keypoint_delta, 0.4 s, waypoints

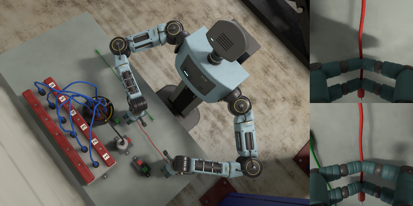R 103 1242 338, 0 100 -1, -84 -1 -55, 0, tips 19 -5 107, 19 6 108, -19 7 107, -19 -7 107. L 303 1243 74, 0 100 0, 78 0 63, 0, tips 19 4 107, 19 -5 107, -19 -7 107, -19 7 107. Base. Camera 1263, 16 93 32, 98 -17 0

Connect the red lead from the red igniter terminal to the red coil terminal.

R500494498504500506496500502t500507495i500487489m500489491r500511491 L500494500500500500500500500t500492494i500513489m500511491r500489491 B500500500
